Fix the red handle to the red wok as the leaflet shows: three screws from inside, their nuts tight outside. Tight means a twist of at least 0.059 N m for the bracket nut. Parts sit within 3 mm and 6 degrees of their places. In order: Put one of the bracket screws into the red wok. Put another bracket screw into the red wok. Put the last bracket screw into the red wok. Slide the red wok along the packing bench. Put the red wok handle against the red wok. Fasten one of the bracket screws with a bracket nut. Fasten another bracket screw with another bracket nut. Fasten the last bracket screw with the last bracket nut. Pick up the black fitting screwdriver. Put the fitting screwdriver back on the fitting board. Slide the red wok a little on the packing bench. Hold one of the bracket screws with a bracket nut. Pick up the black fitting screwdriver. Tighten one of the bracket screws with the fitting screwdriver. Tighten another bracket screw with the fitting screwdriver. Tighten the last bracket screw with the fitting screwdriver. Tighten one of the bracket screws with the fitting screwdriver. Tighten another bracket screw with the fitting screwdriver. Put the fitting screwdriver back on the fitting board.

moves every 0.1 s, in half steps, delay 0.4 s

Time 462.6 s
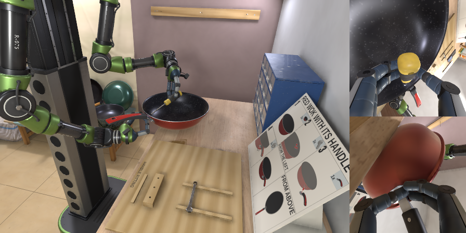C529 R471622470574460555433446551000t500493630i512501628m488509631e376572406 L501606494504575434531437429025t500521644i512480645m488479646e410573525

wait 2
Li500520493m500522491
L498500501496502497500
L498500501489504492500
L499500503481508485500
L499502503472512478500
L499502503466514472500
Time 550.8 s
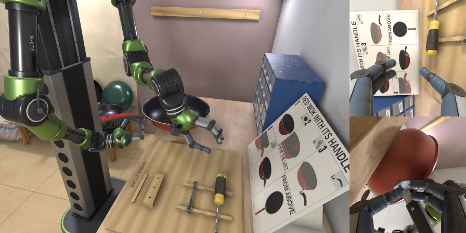C529 R465625465577459549436446555008t500487629i512512630m488512631e391572397 L530599390578551465456586525046t500532645i512469646m488469646e460564485

R498498505
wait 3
L500500491505520493500
R499500503 L503500479510542489500
L503500470514558482500
L503500470517562481500
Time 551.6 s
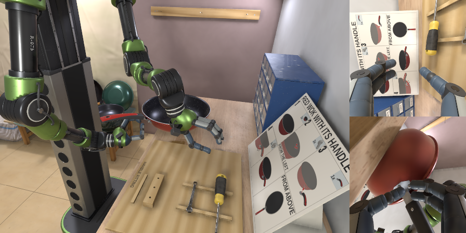C529 R465625465577459549436447555008t500487629i512512630m488512631e391572397 L530599390578551464456586525046t500532645i512469646m488469646e460564485

L501500471518564478500
L500502471518564478500
L497502475518564478500
L496504478518564478500
L496504482519562475500
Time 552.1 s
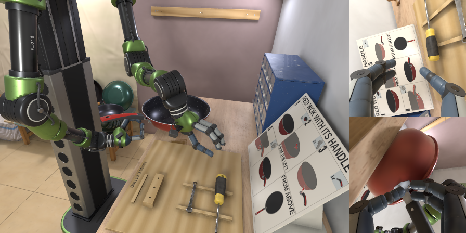C529 R465625465577459549436446555008t500487629i512512630m488512631e391572397 L530600385569548446474586543046t500532645i512469646m488469646e461564486

L496506487519562475500
L495506489518562473500
L496508491520562473500
L497508493519560471500
L496510497521560470500
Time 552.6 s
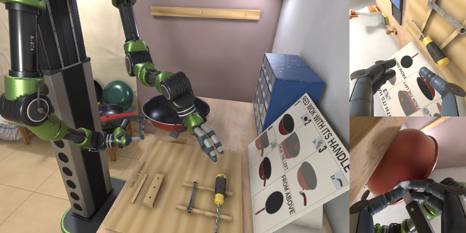C529 R465625465577459549436446555008t500487629i512512630m488512631e391572397 L529601379547547426511581558046t500532645i512469646m488469646e462565487

L497510499521558470500
L499512503522558467500
L502512504522556467500
L503514507523556465500
L504514509523556465500
